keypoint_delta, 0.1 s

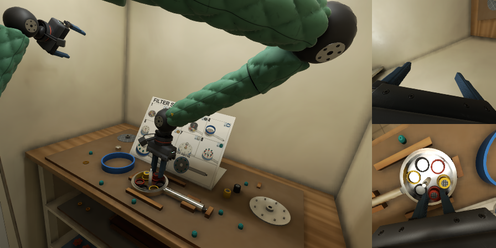R -57 437 681, -7 99 -9, -78 0 63, 30. L -465 13 898, 28 22 93, -58 82 -2, 110. Base. Camera 486, 4 32 95, 99 -12 0

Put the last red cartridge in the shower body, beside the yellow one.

R509479495509499496493499509 L500500500500500501500500501 B500500500
